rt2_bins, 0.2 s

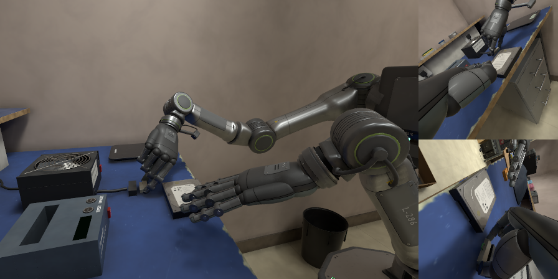R 893 -206 768, 57 1 -82, -1 100 0, 30, tips 17 22 148, 17 87 149, 7 54 75, -12 51 66, -26 50 61. L 722 51 776, 9 -14 -99, -81 57 -16, 53, tips 66 -109 81, 41 -173 112, 7 -187 116, -27 -175 112, -58 -146 99. Camera 920 376 1049, -31 -91 -27, -95 32 2

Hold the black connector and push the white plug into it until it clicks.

0 129 128 128 128 128 128 222 128 128 128 128 128 128 128 128 128 128 128 128 128 128 128 128 128 128 128 128 128 136 130 128 128 128 128 128 128 128 128 128 128 128 128 128 128
